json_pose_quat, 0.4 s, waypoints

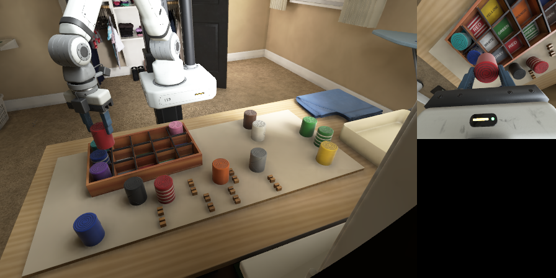R 477 -302 195, -1 0 -100, 56 83 0, 53. Base. Camera 1115 -190 559, -76 27 -59, 36 93 -2
{"arm": {"position": [0.477, -0.302, 0.195], "rotation": [0.003, -0.292, -0.956, 0.001], "gripper": 0.053}, "base": [0.000, 0.000, 0.000]}

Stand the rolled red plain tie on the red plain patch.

{"arm": {"position": [0.512, -0.217, 0.171], "rotation": [0.002, -0.292, -0.956, -0.001], "gripper": 0.045}}
